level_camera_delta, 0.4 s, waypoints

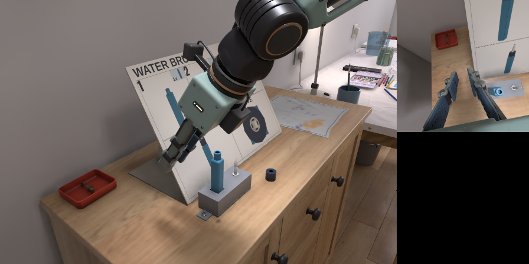R -46 279 467, -46 83 31, 57 1 82, 26. Base. Camera 417, -1 45 89, 100 2 0

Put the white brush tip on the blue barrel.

R611464523503494504500 B500500500
